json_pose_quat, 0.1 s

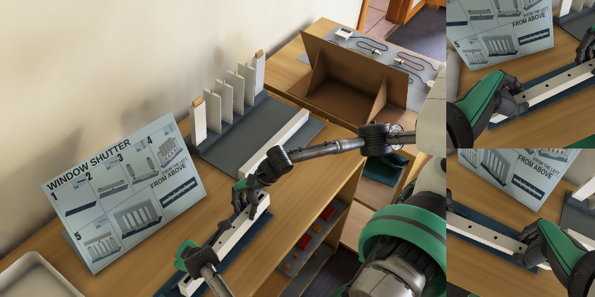R 485 140 74, -26 31 -91, 96 2 -27, 22, tips 14 24 125, 21 61 125, 4 62 125, -13 62 122, -28 61 110. L 474 334 81, -15 -36 -92, -99 2 15, 22, tips 16 -28 125, 22 -65 125, 4 -64 125, -13 -63 121, -28 -63 109. Base. Camera 39 787 1174, 43 -54 -72, -78 -63 0
{"right": {"position": [0.485, 0.140, 0.074], "rotation": [0.206, -0.699, -0.684, -0.014], "gripper": 0.022, "thumb": [0.014, 0.024, 0.125], "index": [0.021, 0.061, 0.125], "middle": [0.004, 0.062, 0.125], "ring": [-0.013, 0.062, 0.122], "little": [-0.028, 0.061, 0.110]}, "left": {"position": [0.474, 0.334, 0.081], "rotation": [0.182, 0.695, -0.691, 0.075], "gripper": 0.022, "thumb": [0.016, -0.028, 0.125], "index": [0.022, -0.065, 0.125], "middle": [0.004, -0.064, 0.125], "ring": [-0.013, -0.063, 0.121], "little": [-0.028, -0.063, 0.109]}, "base": [0.000, 0.000, 0.000]}

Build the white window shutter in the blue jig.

{"right": {"position": [0.483, 0.145, 0.072], "rotation": [0.205, -0.703, -0.680, -0.014], "gripper": 0.007, "thumb": [0.020, 0.062, 0.110], "index": [0.020, 0.044, 0.119], "middle": [0.005, 0.052, 0.121], "ring": [-0.012, 0.057, 0.120], "little": [-0.028, 0.057, 0.109]}, "left": {"position": [0.471, 0.339, 0.080], "rotation": [0.183, 0.695, -0.691, 0.074], "gripper": 0.007, "thumb": [0.019, -0.065, 0.108], "index": [0.021, -0.046, 0.118], "middle": [0.004, -0.055, 0.122], "ring": [-0.012, -0.057, 0.119], "little": [-0.028, -0.062, 0.109]}}
